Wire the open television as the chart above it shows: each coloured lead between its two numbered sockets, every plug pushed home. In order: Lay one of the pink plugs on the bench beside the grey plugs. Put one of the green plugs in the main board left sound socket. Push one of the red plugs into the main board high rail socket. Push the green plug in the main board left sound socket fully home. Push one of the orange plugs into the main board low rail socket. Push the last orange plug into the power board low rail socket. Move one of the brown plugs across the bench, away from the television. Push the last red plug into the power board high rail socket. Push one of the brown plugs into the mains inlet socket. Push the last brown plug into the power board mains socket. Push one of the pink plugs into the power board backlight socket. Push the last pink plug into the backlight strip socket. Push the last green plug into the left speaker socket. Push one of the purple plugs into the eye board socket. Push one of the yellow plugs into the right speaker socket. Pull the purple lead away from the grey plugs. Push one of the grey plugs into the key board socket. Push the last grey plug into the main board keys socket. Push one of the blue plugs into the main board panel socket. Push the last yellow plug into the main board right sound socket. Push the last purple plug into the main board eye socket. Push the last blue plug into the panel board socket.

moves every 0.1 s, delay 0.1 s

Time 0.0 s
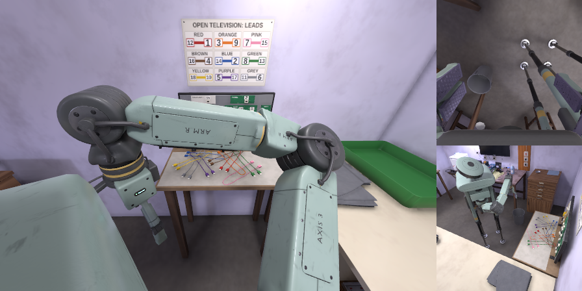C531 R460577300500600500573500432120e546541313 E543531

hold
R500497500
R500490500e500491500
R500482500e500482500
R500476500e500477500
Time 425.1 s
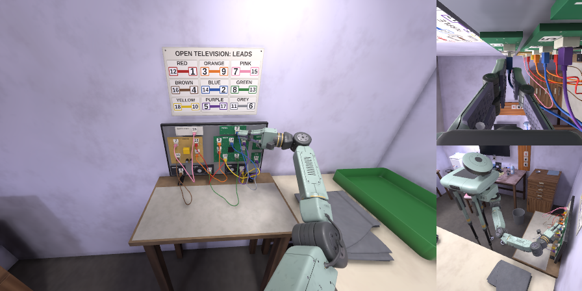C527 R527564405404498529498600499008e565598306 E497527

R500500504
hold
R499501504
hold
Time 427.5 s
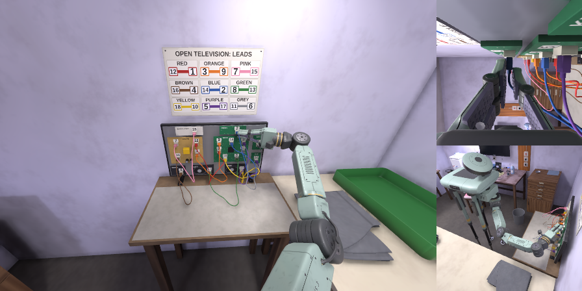C527 R528564407405497530497600499008e563598307 E497527

R497501508500503500500
R497501509
R497501510
R497501511
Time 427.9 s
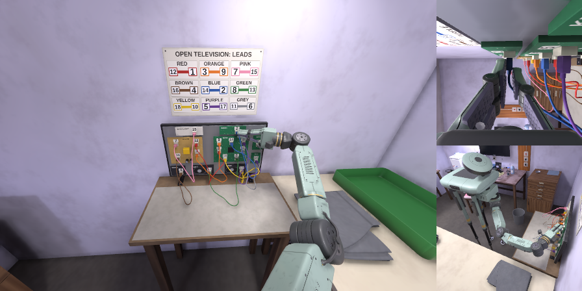C527 R528564408405498531497600499008e564598307 E497527

R497501511
R496501512
R496501513
R500502502500500500500
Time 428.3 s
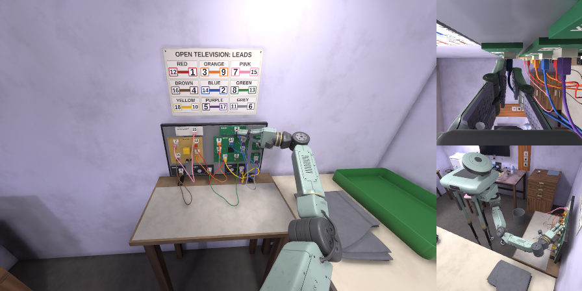C527 R528564408405498530497600499008e563597308 E497527

hold
hold
hold
hold
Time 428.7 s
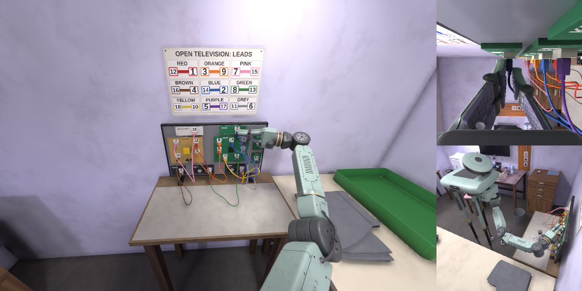C527 R528564408405497530497600500008e563597308 E497527

hold
R499501502499501500510
R499501501499501500507
R499501500
R499500499
hold
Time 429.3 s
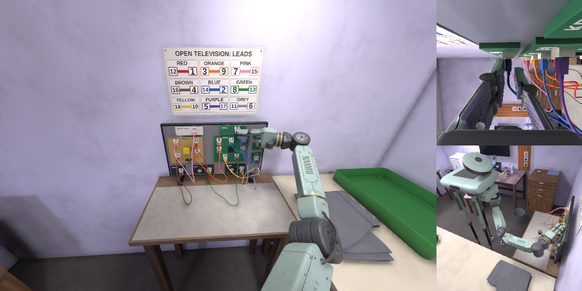C527 R528565407405497530497600499015e563598307 E497527

hold
hold
R501500500500500500485
hold
hold
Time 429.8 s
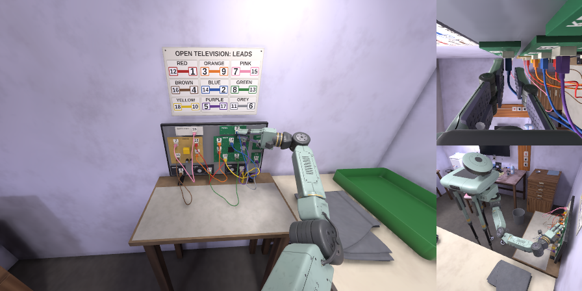C527 R528565407405498531497600499015e564598307 E497527

hold
hold
hold
hold
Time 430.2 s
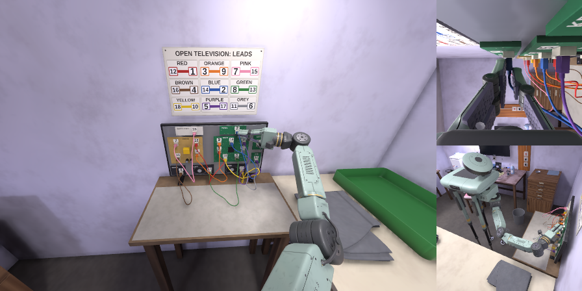C527 R528565407405497531497600499008e563598307 E497527

hold
R499501500
R498501502
R498501503499500499500
R497501504499502499500
R497501505
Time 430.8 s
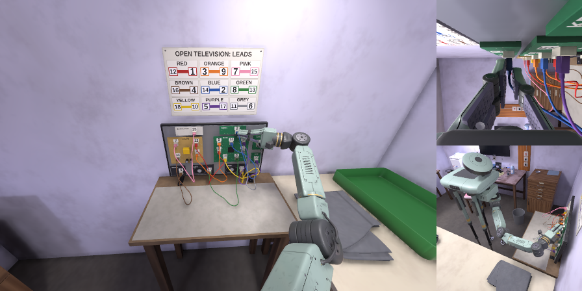C527 R528565407405498530497600499008e563598307 E497527

R497501506500502500500
R497501507
R497502509
R497502510
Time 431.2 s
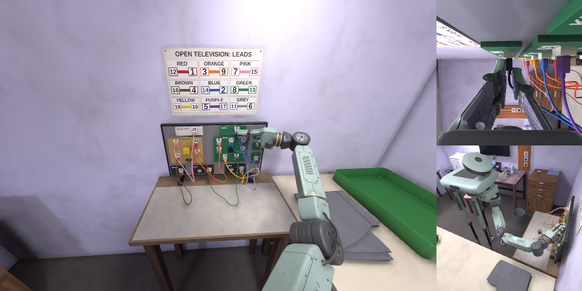C527 R527564408405498531498600499008e563598307 E497527

R497502511
R500502502500500500500
R498502502499501500500
hold
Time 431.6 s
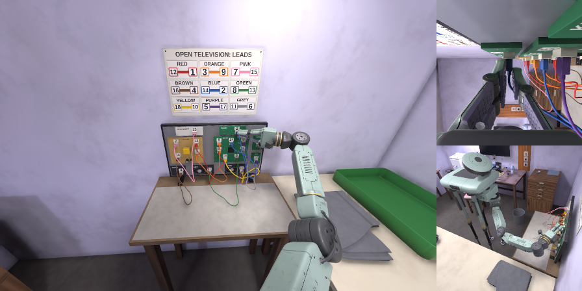C527 R528565408405498531498600499008e563598308 E497527

hold
hold
hold
R500501501500500500500
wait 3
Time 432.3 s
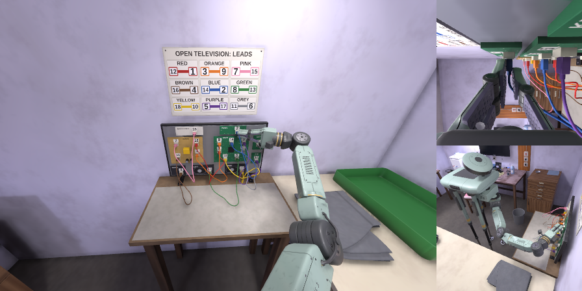C527 R528564407405498531498600499008e563598307 E497527

R500500500
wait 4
R500500500500500500514
hold
hold
hold
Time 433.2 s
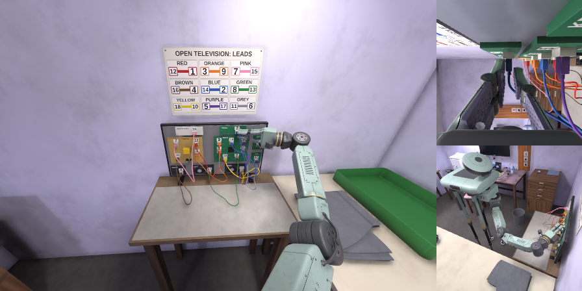C527 R528565407405498531498600499015e563598307 E497527

hold
hold
R501501500
R503501499500501500500
R508499496499502500500
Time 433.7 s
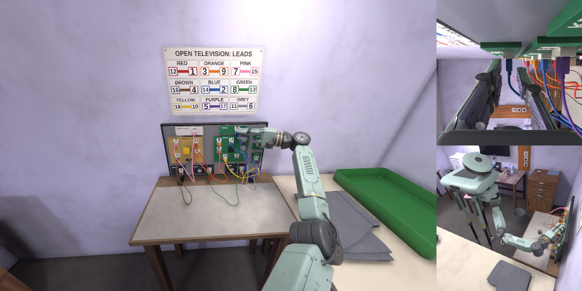C527 R528565407405498532498600499022e564598307 E497527

R515496491
R517491486500500499500
R514484481501499498500
R509479476502499493500
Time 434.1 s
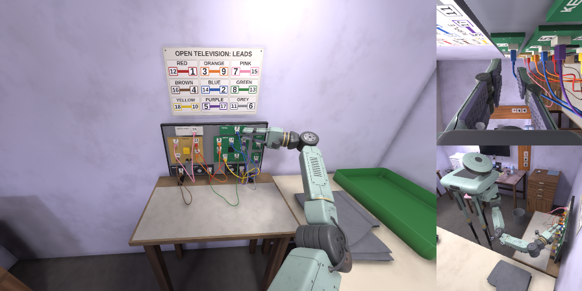C527 R534562403406499533498600499022e566598304 E497527

R505478471504498485500
R502480469504497475500e515462484
R500486469501496467500e513446485
R498491471498496462500
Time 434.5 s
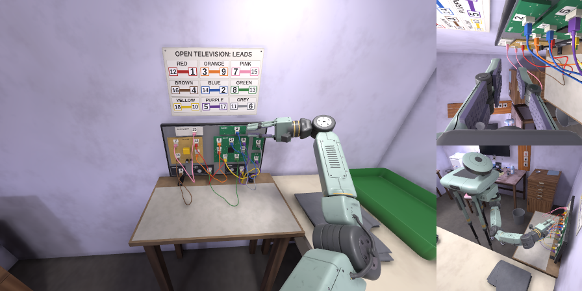C527 R536554391408523531526597503022e572590298 E497527

R497497475497496460500
R496499478497496459540
R496501479498496459540e491448491
R492503477498497462540e493455486
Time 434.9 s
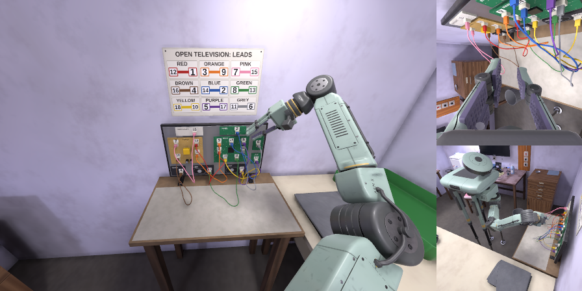C527 R534553380435572524574567503025e573567294 E497527

R487508472499499469540
R480513468501500476540
R474519463502500483540
R469521459503500488540e513498473
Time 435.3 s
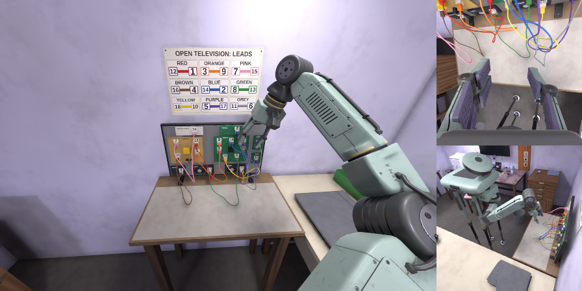C527 R528557368470592524595530504058e573553286 E497527

R467522457504501490540e512498472
R467521457505501491540e509497476
R465522457505500492539e506496480
R466521458504500492500e503493484
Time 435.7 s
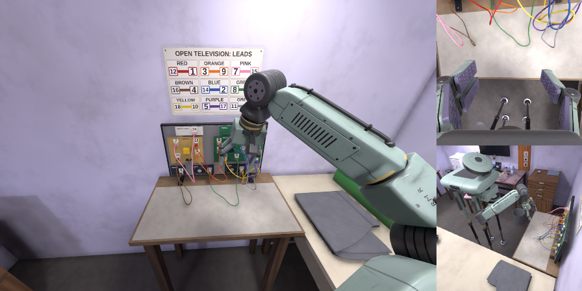C527 R514566350486594531599513504094e578551275 E497527

R468520461503500492500e499489489
R473518466503499494500e497490493
R480513475502499496500
R488507486501500498500
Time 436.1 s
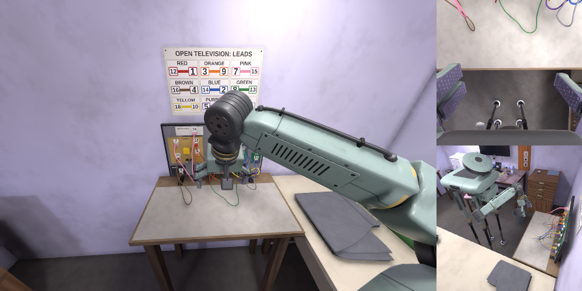C527 R502575335497593537600501505120e578547269 E497527

R494502494
hold
hold
hold
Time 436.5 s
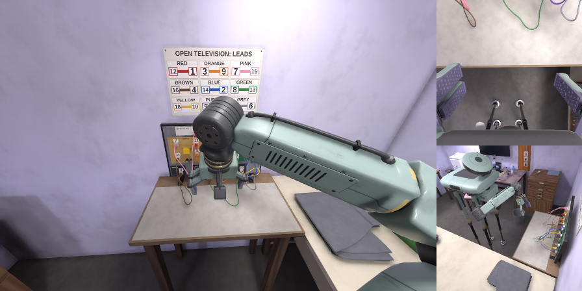C527 R500576332499593538600500504120e577545269 E497527

R500497505502502500500
R501493512505505500500
R502486522509509500500e496499510
R502481531513512500500e494499517
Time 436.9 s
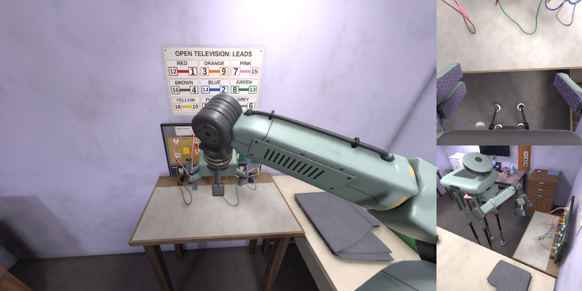C527 R500573336501591542600499499120e576544269 E497527

R502480535515514499500e491499522
R501480534516514498500e489494519
R501484526513511498500e490492512
R500489517508507498500e493496511
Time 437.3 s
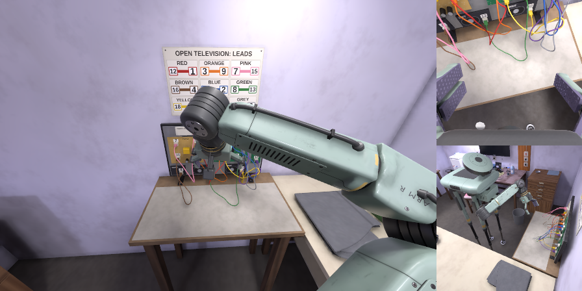C527 R501565350512580558598500480120e573543277 E497527

R500494509504503499500e497501508
R500498503502501500500
R501500500
hold
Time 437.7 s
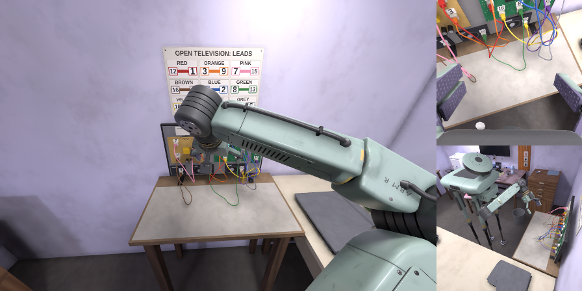C527 R501563353515577562597500476120e571542280 E497527

hold
hold
hold
hold
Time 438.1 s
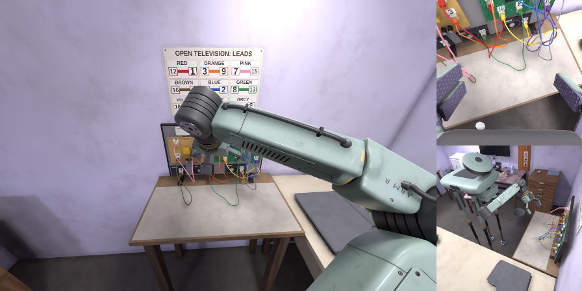C527 R501563353515577562597500476120e571543280 E497527

hold
hold
hold
hold
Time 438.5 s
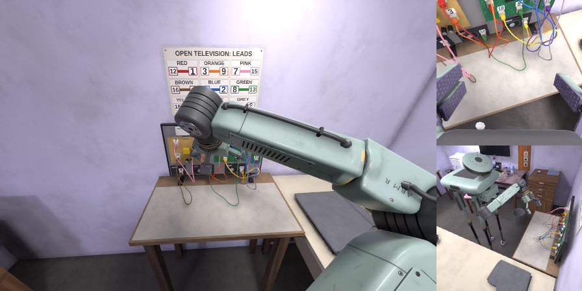C527 R501563353515577562597500476120e571543280 E497527

done
